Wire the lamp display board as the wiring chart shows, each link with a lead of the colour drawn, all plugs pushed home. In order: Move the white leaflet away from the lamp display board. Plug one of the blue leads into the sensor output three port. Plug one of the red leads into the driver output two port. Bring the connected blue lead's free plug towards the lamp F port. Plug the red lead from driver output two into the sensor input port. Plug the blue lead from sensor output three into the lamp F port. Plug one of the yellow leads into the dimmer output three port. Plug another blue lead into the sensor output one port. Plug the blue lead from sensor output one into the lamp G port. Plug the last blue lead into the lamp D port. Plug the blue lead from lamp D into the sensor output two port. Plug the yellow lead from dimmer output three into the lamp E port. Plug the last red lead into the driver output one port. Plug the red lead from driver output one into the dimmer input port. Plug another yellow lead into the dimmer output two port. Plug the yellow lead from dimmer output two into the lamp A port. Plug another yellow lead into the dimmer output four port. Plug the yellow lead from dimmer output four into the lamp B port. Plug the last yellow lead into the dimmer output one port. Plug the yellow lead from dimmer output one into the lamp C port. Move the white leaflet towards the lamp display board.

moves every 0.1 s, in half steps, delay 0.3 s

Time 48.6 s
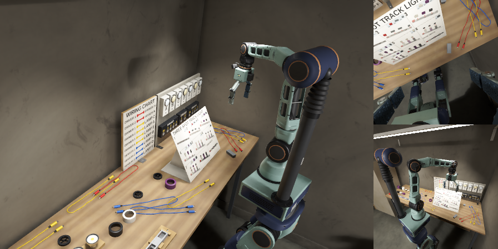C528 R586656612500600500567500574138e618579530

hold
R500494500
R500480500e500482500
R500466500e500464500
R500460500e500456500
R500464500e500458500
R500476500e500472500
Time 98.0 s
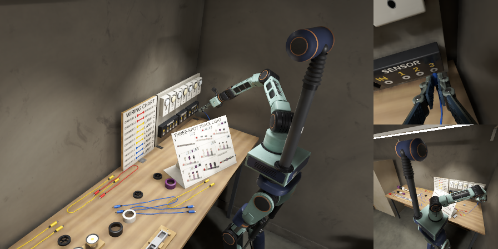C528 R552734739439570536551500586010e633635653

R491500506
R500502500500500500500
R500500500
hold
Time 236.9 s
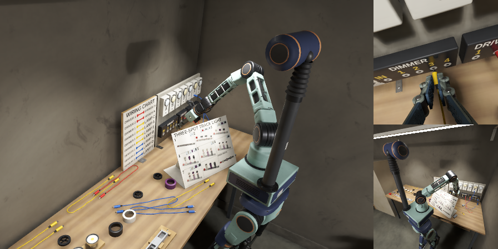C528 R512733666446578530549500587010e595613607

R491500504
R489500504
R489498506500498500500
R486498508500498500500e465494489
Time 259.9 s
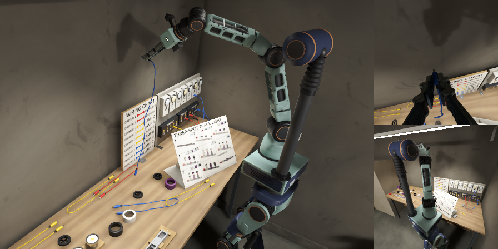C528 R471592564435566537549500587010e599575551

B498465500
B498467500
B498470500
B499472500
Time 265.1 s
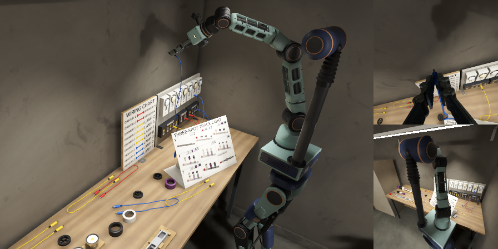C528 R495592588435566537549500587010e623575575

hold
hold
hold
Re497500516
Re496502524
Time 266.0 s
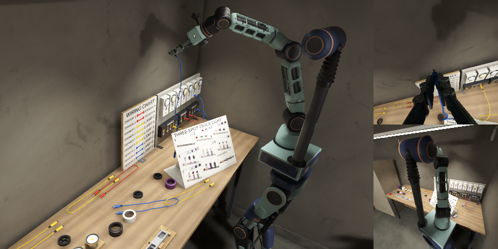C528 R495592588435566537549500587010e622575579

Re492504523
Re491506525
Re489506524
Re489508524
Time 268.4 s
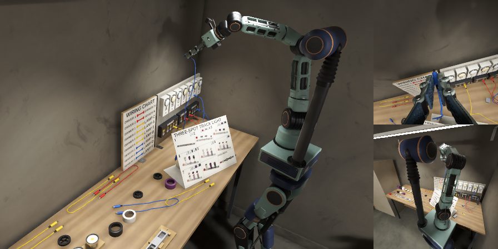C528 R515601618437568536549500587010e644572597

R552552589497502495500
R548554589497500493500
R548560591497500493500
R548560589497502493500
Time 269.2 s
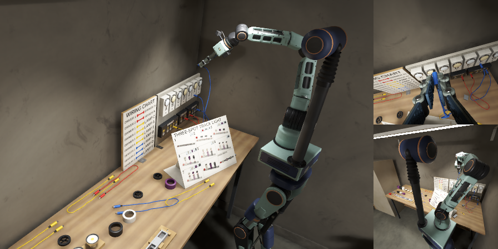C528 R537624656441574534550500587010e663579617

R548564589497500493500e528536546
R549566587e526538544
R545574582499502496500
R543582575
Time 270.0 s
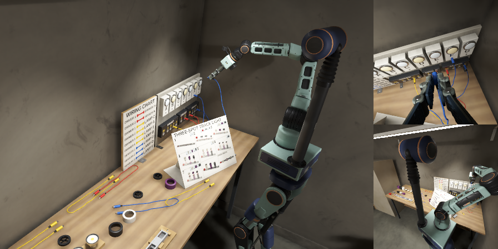C528 R558656694446578531550500587010e677596638

R533598559
R529598561e511556539
R514594556
R493590548
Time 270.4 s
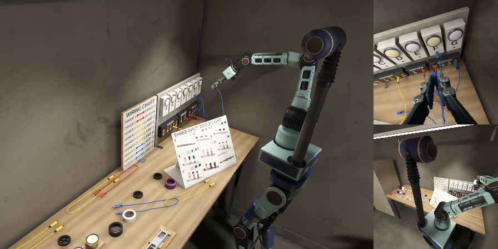C528 R565675705446578531550500587010e680604645

R474582540
R458580537
R453572532500502500500e449548535
R452566527
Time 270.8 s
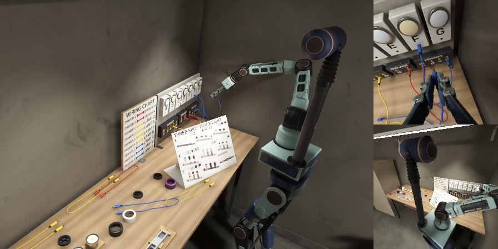C528 R566698718446578531549500587010e677618656

R461552523
R472540519
R485522513
R495506505
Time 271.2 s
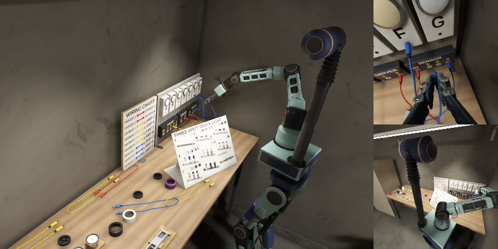C528 R557711723446579530550500587010e669627662

hold
hold
hold
hold
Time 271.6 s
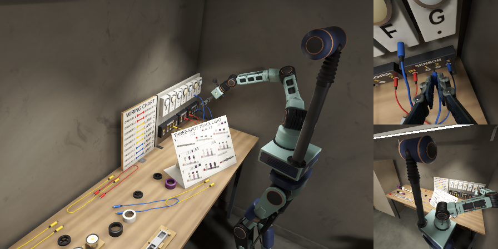C528 R554716726446578531550500587010e664631664

R491520496
R483544491
R476564487498502498500e468524510
R474564487
R478556490498502498500
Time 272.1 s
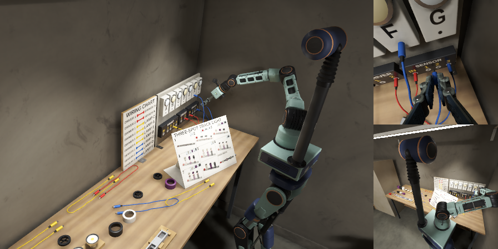C528 R554717725446578531550500587010e663631664

R479544494
R481524503500500498500
R482510507
R489502506
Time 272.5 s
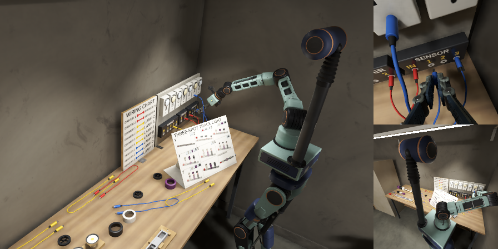C528 R548730723448579531551501586010e655636666

R496500501
hold
hold
R497498504
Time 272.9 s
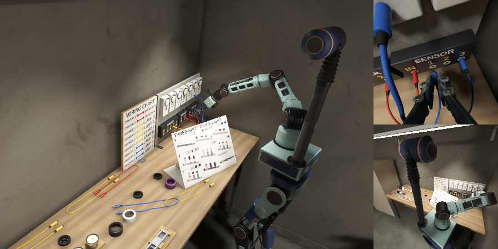C528 R545734724448580530551500586010e651639667

R493498505500502500500
R489498506
R489498506
R490498508
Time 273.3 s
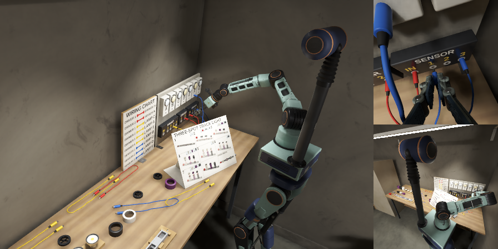C528 R544733724448580531551500586010e650640667

R488498508
R486498510
R484498511
R481498513
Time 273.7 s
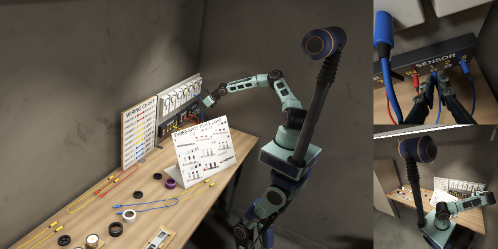C528 R543733725449580531551500586010e649640667

R479498514
hold
hold
R493498507
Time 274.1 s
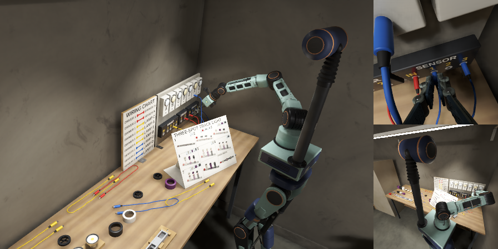C528 R541733725450581530551500586011e647642667

R498500502503500505514
R500500502
R500502500
hold
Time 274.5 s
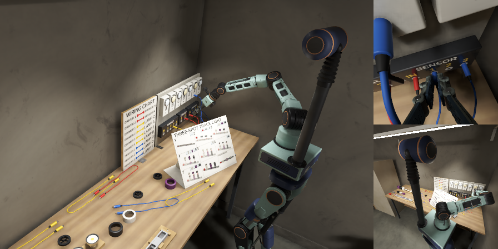C528 R541733725449581530551500586010e647642667

R502496498
R514480492e519484497
R527462487e536470495
R534448482
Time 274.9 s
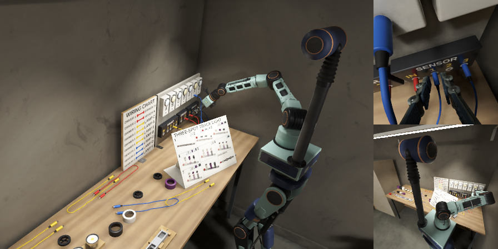C528 R541734726448580531551500586025e648641667

R534446480
R539438475
R546428472
R555416468e565444470
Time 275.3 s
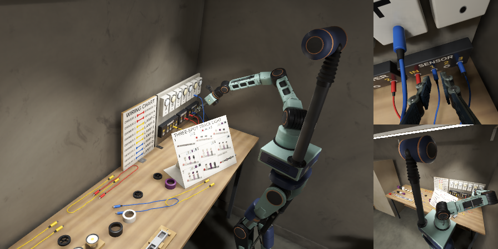C528 R546726723448579531552500586025e654635665

R560408461499496496500e572446465
R556414450494488487500
R544432441492478478500
R521470443489470471500
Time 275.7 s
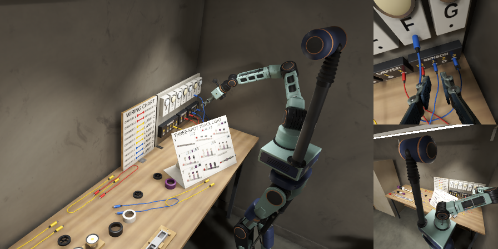C528 R556711717448579532552500586025e665621660

R502500449488464465500
R489518453488462465500
R487524451488462465500
R487524449492460468500e433526520
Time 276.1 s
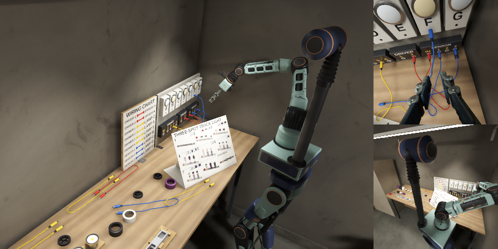C528 R565697704458589519536497593025e670615656

R484526446495456473500
R484528446498454479500
R484528444498452487500
R485528440500450492500
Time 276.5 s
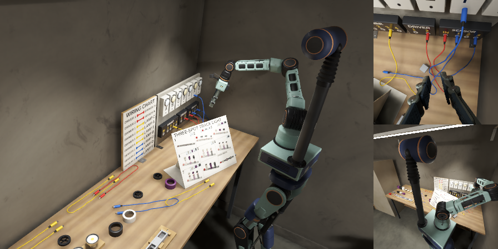C528 R563701695476597505511498599025e660618659

R481530437499450496500e482522509
R481530437498450502500e488528512
R483528442497450504500e494528511
R481526441495450507500e493534513
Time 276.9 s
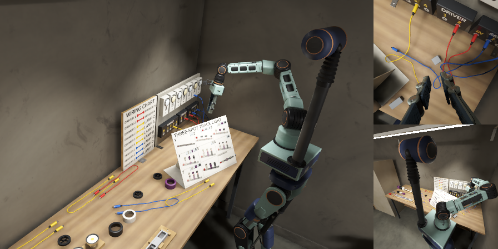C528 R559708681488599496469500595025e650623661

R480526443492454509500
R485524448492458509500
R488520455493464507500
R490516468495472505500
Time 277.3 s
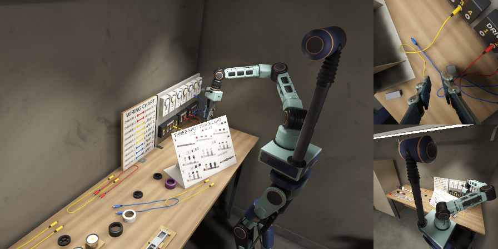C528 R555714668487599489437501577025e648630664

R492512478495480503500
R496506487497490504500
hold
R500500500500500500500
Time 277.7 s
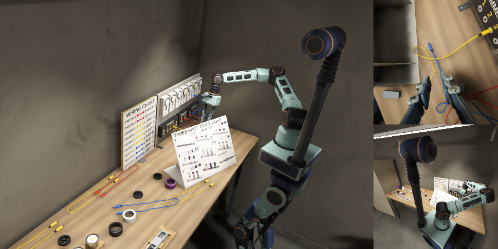C528 R552718660486597482420500561025e647634665

hold
R498502498498500500495
R492516490493498505500
R479534480486494510500e502552513
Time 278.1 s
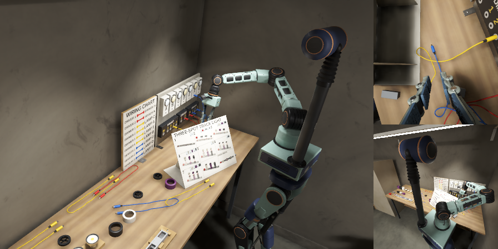C528 R551719658486597480418500557025e647635665

R469550470477492514500
R463558460472490517500
R463560458472490517500
R468554465475492516500
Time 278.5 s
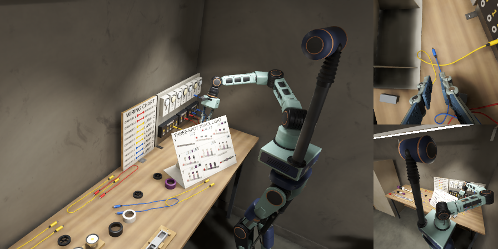C528 R549723656483595474416500555020e647641667

R475542473479494512500
R481530480486496510500
R490516490493498507500
Re502516500
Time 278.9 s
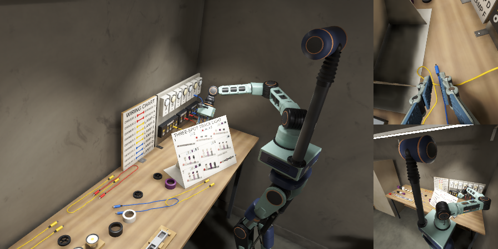C528 R542735648475586454413501549020e644659668

R500500500500500500500
hold
R498500498
R499510496507500495500
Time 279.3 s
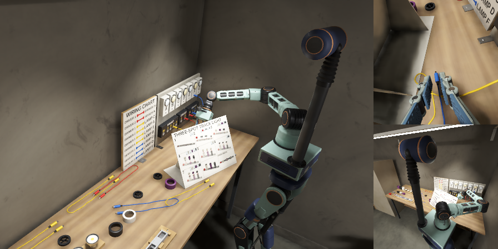C528 R539740645472581448412500547020e643667668

R496518491514502492500
R494524487520502490500
R495528483523504488500
R495532485520504490500
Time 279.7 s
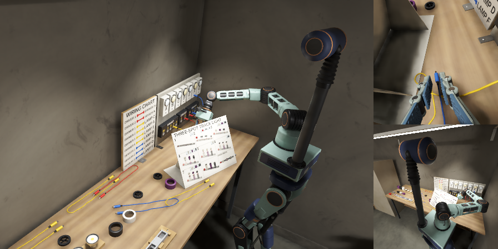C528 R539741644474583451412500547020e641664668

R494536487518502491500
R496536489511502494500
R497534493505500497500
R500528498e494518499
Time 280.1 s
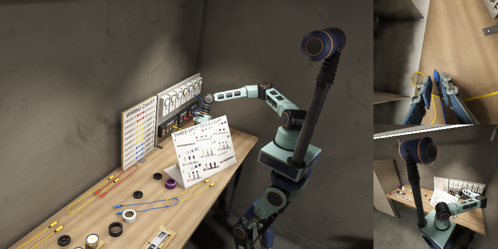C528 R537747641480591464413500549020e634658667

R500518500e500520502
R500508500e502510502
R500502500
hold
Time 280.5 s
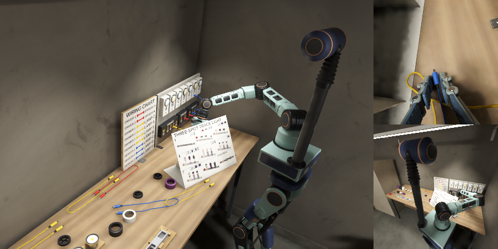C528 R537754640482593468413500549020e632661666

R500498500500500500480
hold
R500500500
hold
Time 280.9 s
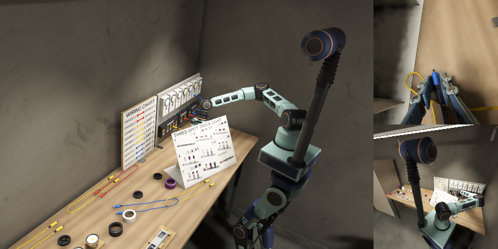C528 R537755640482593468413500549020e632661666

hold
hold
hold
hold
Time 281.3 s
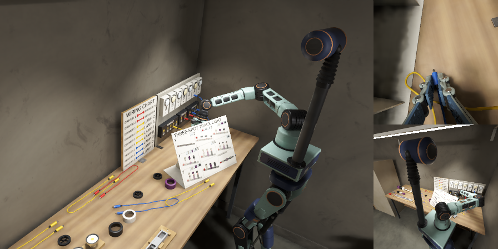C528 R537754640482593468413500549011e632661666

R500474500
R500446500
R500424500
R500416500e510460500
R500410502
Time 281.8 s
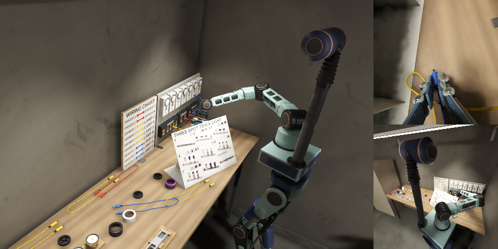C528 R537753640482593468413500549010e632660666

R502412502498502502500
R502412511495506505500
R504416519490510508500e542482504
R508426534481518517500
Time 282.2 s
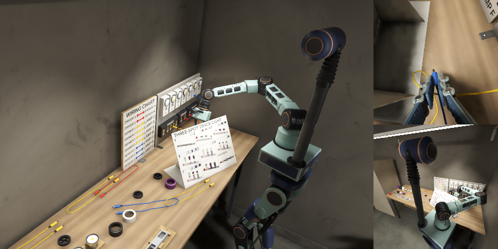C528 R537735640482593468413500549010e635650666

R510440545473526523500
R512454553470530527500
R512464555472530527500
R511468557472532527500
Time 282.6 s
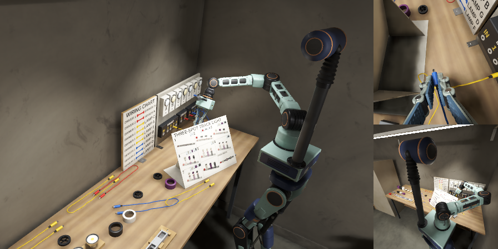C528 R538717644472589464418497556010e644645667

R513466558473532525500
R514464566477536522500
R516458576483544515500e570520487
R521456581489548504500
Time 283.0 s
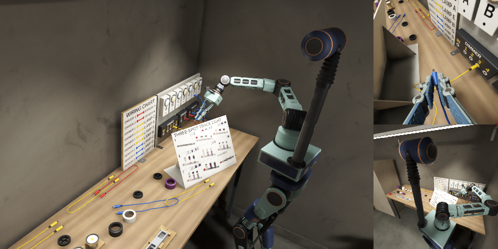C528 R541708656446572456434496575010e664654668

R521456581497546495500
R520456585502546488500
R520458585503548484500
R521458583503548482500
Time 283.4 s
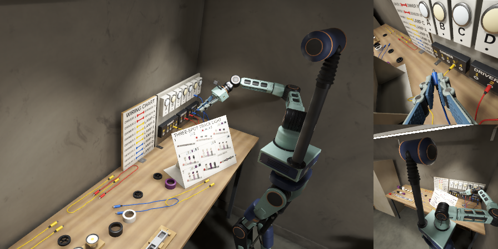C528 R545698674426560471464501593010e681653665

R521458581503546482500e485392471
R523456584501548482500e473396468
R523458584497548481500e461406468
R521458581497546481500e453418471
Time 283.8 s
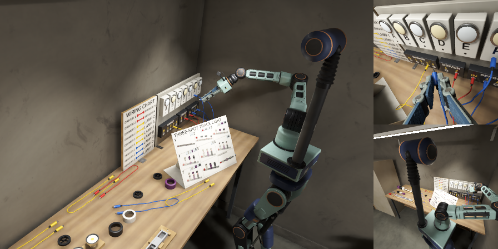C528 R550688692427569498499502600010e681630659

R518460579497544483500
R509468571498538487500
R495482556498528489500
R480496543499516494500
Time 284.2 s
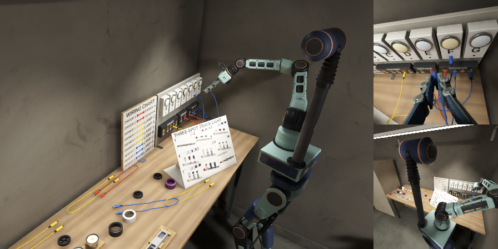C528 R555679710441578520533501594010e671613654

R469508525
R477508512
hold
hold
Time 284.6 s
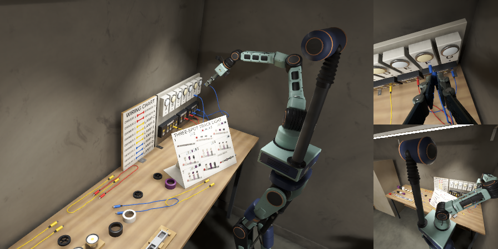C528 R553676721450582528549501587010e660612654

hold
R500502500
hold
R502516509
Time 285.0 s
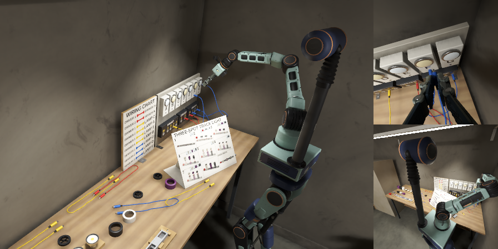C528 R551676722450582528549500587010e659612654

R506536522
R509558536
R512570543502502502500e501548527
R513568541
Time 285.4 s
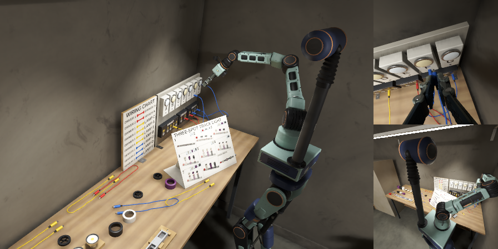C528 R552679724450582528549500587010e659614656

R511558537
R503540527
R490524519
R490510510
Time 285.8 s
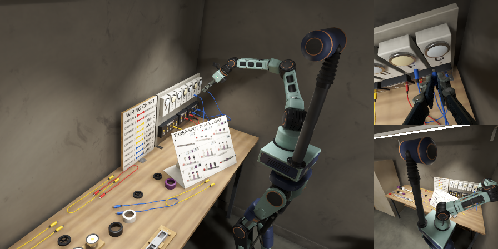C528 R554691731449581529549500587010e659622660

hold
R500500500
hold
hold
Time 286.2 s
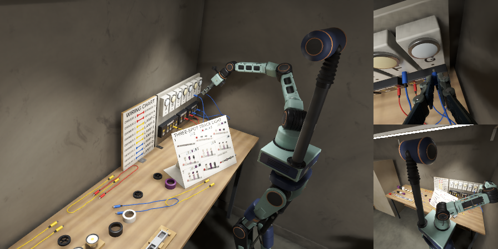C528 R553698736449581529549500587010e657627662

hold
R498498502
R493498503500502500500
R491500502
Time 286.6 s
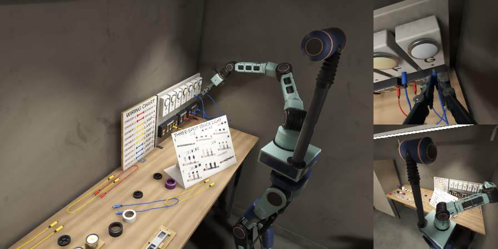C528 R553698736449581529550500587010e657627662

R491500502
R493500503
R493500505
R493500505
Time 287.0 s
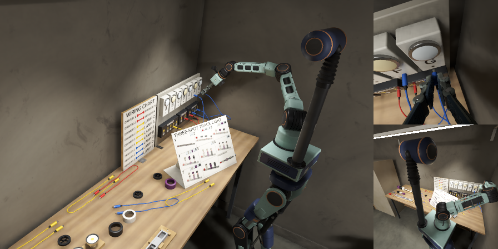C528 R552697736449581529550500586010e655627662

R493500503
R493500503
R491498504
hold
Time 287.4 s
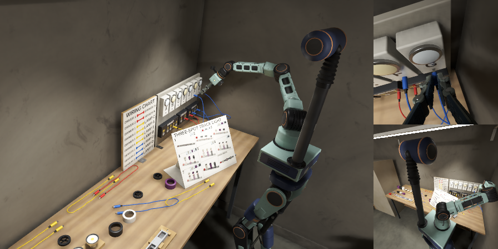C528 R550698737449581529550500586010e653628663

hold
hold
hold
R491498502
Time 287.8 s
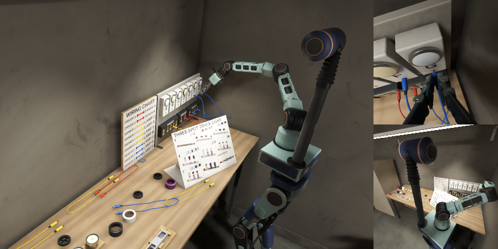C528 R550698738450582529550500586010e652628663

R487498506502500502500
R484498507
R482496507
R480496508
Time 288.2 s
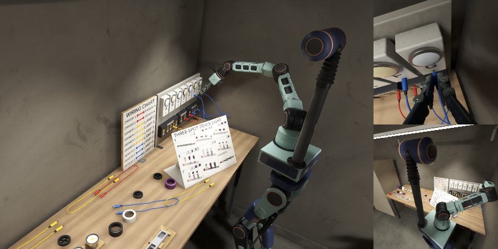C528 R550698738450582529550500586010e651629663

R478496510
hold
hold
hold
